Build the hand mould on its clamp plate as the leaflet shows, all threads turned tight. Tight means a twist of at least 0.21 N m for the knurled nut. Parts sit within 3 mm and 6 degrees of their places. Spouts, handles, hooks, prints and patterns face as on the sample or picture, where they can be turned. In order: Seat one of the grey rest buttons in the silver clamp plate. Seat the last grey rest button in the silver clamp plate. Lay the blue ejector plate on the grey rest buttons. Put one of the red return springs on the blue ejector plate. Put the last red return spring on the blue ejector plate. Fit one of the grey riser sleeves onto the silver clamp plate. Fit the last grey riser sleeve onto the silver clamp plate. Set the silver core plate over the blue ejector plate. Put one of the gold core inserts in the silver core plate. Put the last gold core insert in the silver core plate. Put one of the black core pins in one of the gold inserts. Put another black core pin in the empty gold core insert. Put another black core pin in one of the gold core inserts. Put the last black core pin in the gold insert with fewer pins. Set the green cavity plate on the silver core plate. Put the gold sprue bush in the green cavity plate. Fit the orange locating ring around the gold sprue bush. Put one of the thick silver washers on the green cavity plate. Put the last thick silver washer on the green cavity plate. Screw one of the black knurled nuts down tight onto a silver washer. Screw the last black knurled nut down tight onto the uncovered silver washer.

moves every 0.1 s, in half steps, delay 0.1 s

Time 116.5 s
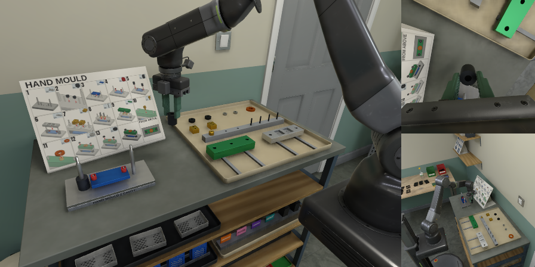C529 R477585427500600500585500447031e543480381

R428480416
R428482416
R430490418
R436504426
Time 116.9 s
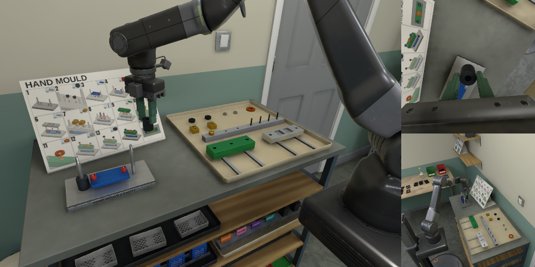C529 R461582409500600500585500447031e536483372

R460520454
R486528480
R500520496
hold
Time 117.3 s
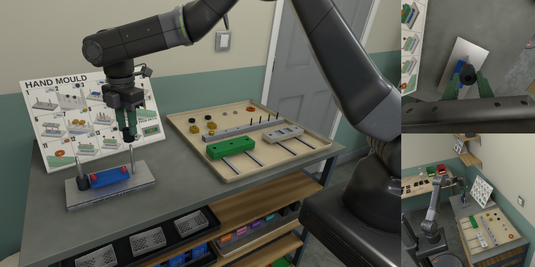C529 R451586399500600500585500447031e530489368

hold
R504496500
R504498500
R504504500
R506514500498500498500
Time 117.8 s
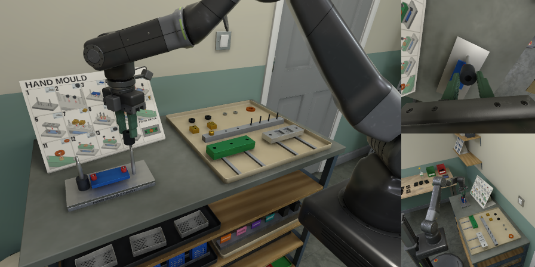C529 R451587399500600500585500447031e530489368

R506526502
R504536502500500500500
R502548500
R502556498
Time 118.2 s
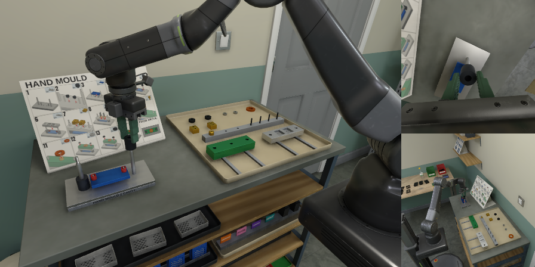C529 R452592399501600499585499447031e528491369

R504560498
R504560498
R502556498
R502552500
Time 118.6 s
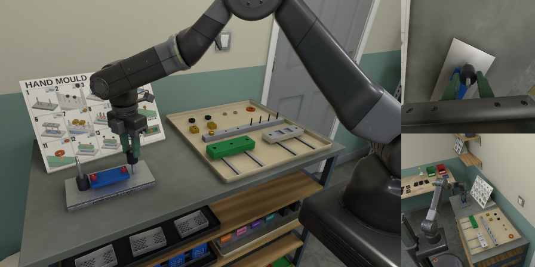C529 R452605399501600499585499447031e523496369

R504538500
R504522500
R504508498
R502504498500500500510
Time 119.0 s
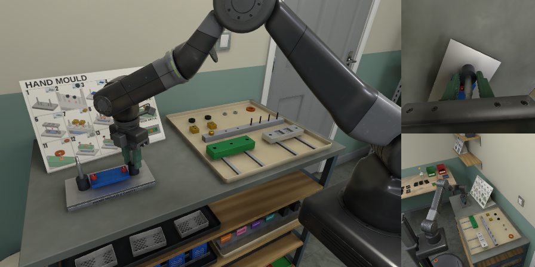C529 R452614399501600499585499447031e520501370

hold
hold
hold
hold
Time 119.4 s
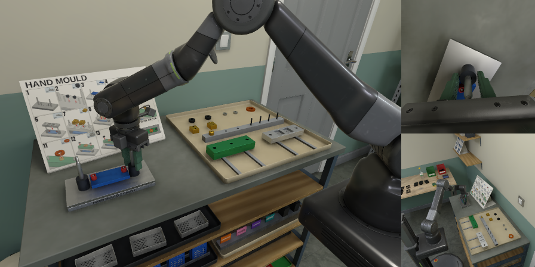C529 R452615399501600499585499447042e520501370

hold
hold
hold
R506496500
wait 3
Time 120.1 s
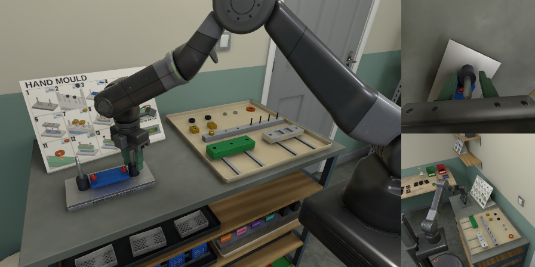C529 R452615399501600499585499447041e520501370

R502482500
R502460500
R502428500
R504402500
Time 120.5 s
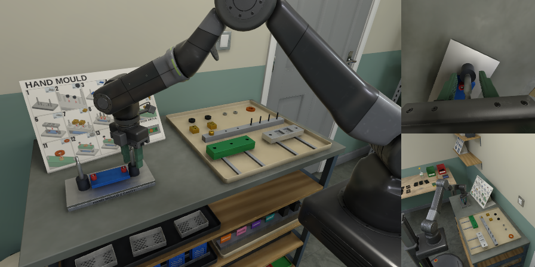C529 R452611399501600499585499447041e521499370

R510388504
R522396510500502500535
R554432526500506500500
R586472542500510500500
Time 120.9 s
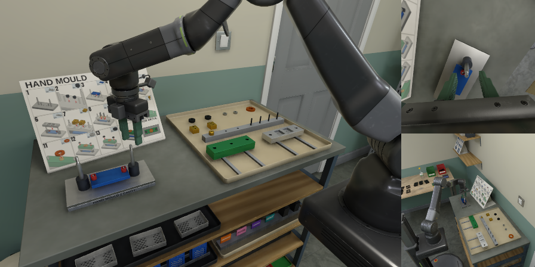C529 R454590400501600499585499447041e530489369

R602498550500510500500
R604506550500510500500
R602508550500512500500
R602508550500512500500
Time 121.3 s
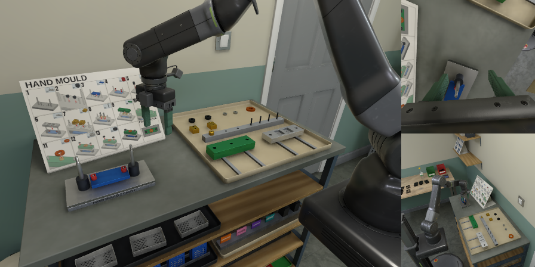C529 R473588410500600499581499441076e541479373

R604508552502512498500
R604508552502510498500
R604508550500510500500
R604508550500512500500
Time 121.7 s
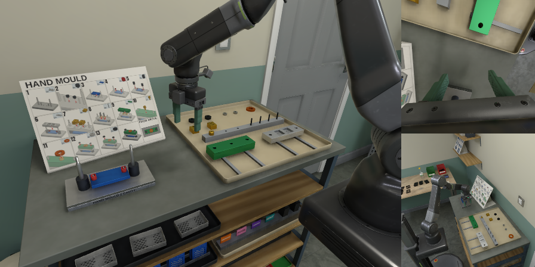C529 R494590421501600500575499434076e552473378

R604508552500512500500
R602508552502512500500
R604508550502512500500
R604508550500510498500
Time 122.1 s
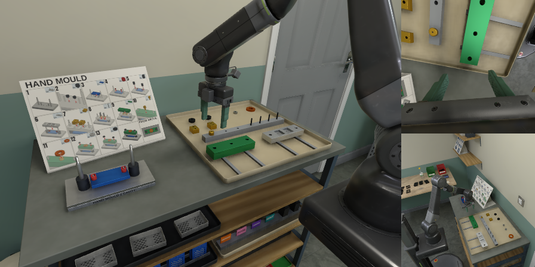C529 R516592432500600499569500428076e562469384

R604508550500510498500
R602508552500512500500
R602508552502512500500
R604510550502512500500
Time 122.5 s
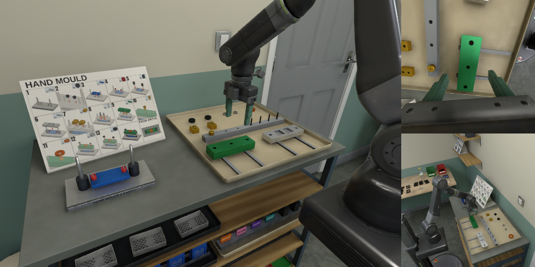C529 R538594443500600499563500423076e570467390

R602508550500512500500
R602508550500510498500
R602508550502510498500
R602510550502512498500
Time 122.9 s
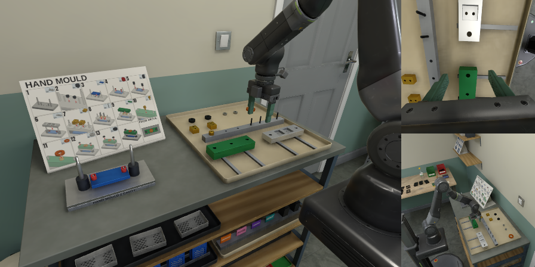C529 R559596454500600499557500418076e579467397

R602510550500512500500
R598518550500510500500
R584540542500510500500
R564560532502508498500
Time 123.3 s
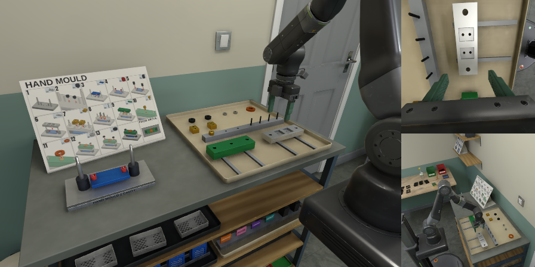C529 R581599465499600499550500413076e587470406

R538560516
R514544504
R502522498
hold
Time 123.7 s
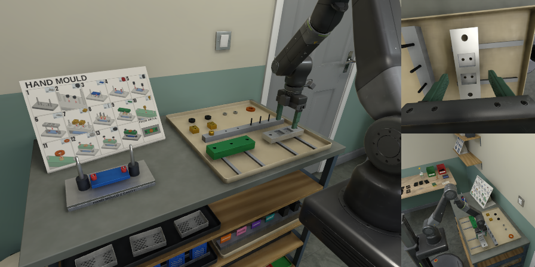C529 R590610470500600500547500412076e589476416

R500500498
hold
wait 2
R498498498
R496498498
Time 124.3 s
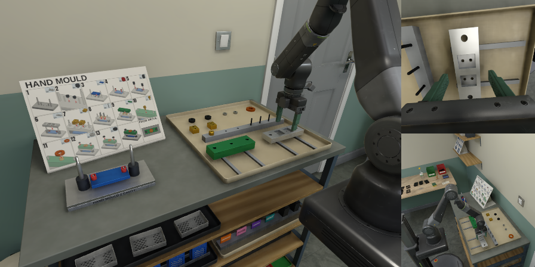C529 R590612470500600500547500412076e589477417

hold
hold
hold
R500510498
R500522496
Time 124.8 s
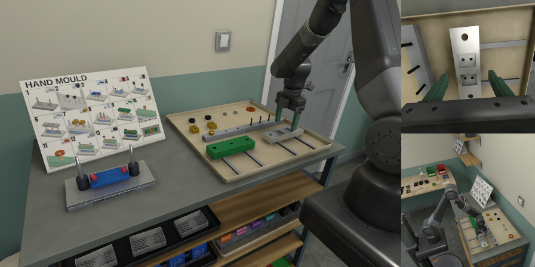C529 R589612470500600500547500412076e588477417

R500536496
R500544498
R500538498
R500524498
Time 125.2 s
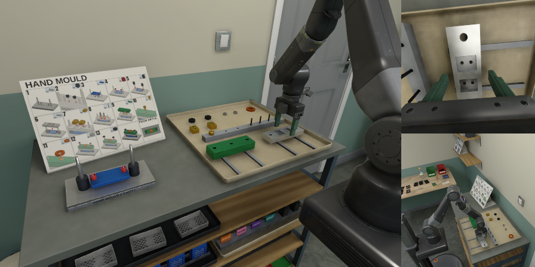C529 R589619470500600500547500412076e587481422

R500510498
hold
hold
R500498498500500500460
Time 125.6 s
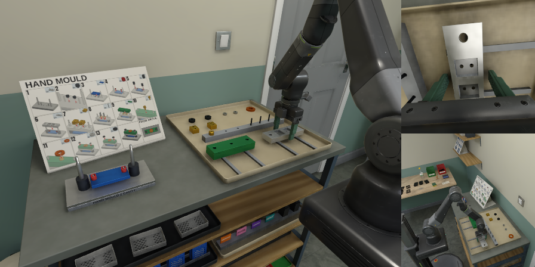C529 R589622470500600500547500412076e586483424

R500498498500500500460
R500498498500500500460
hold
R500498498500500500460
R500498498500500500460
R500498498500500500490
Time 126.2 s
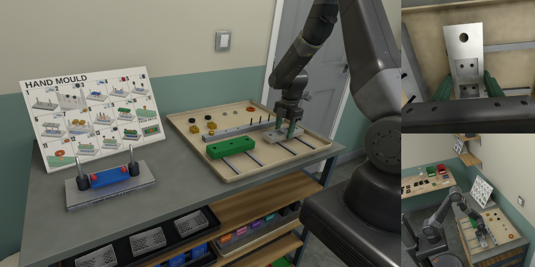C529 R589622470500600500547500412056e586483424

R500498498500500500490
R500498498500500500490
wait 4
R500482498
R498460496
R486430492
R470408482
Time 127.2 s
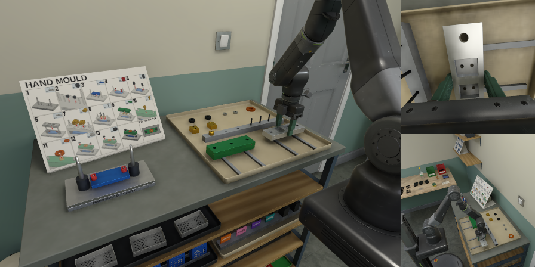C529 R589617470500600500547499412056e587481422

R442416468
R418440456
R404466450
R400478448
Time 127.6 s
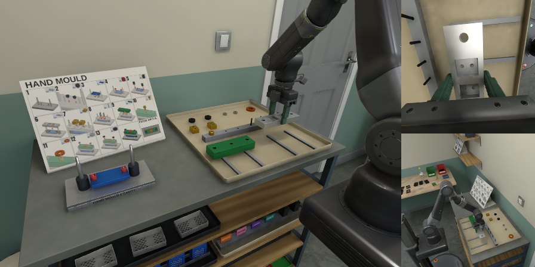C529 R575602463500600500547500412056e584471408

R400484446500500502500
R398484446
R398484446
R398484446
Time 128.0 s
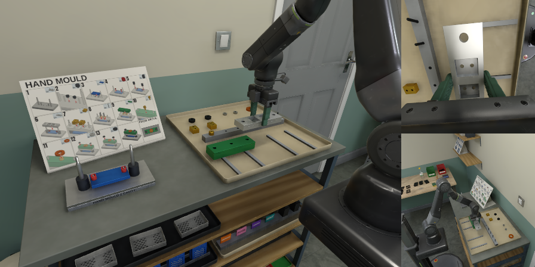C529 R554599452500600500547500411056e576469398

R400484446
R398484446
R398484446
R398484448
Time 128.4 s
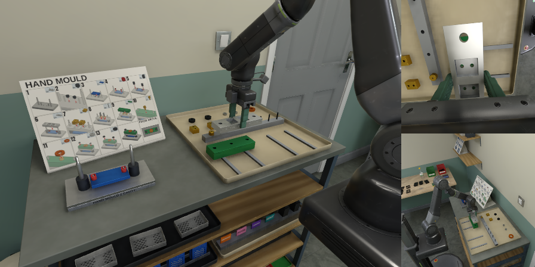C529 R532597440500600500547500411056e568468390

R400484448
R398484448
R398484446
R400484446
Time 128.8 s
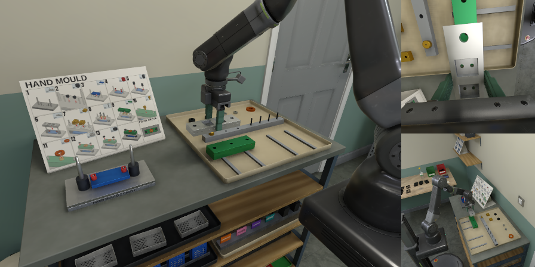C529 R511594429500600500547500411056e559470383

R400484448
R400484448
R400484448
R402484448
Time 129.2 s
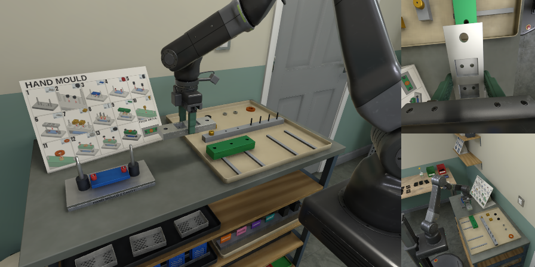C529 R489591418500600500546500411056e550474378

R402482448
R402482448
R402482448
R402484448
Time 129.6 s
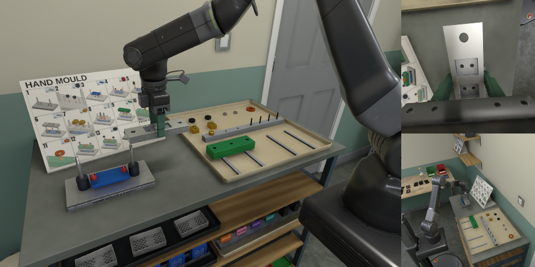C529 R468588407500600500546500411056e540480372

R402482446
R402484448500498502500
R406490450
R414502454
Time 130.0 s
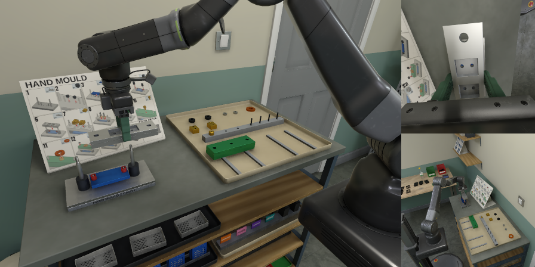C529 R446586396500600500547500412056e528490367

R446516470
R478526486
R498516498
R502504498500500500500
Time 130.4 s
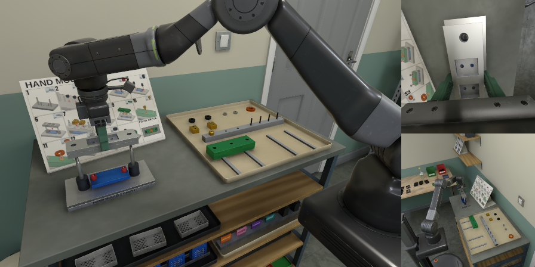C529 R436591391500600500547500412056e520500364

R504496498
hold
hold
hold
R504494500
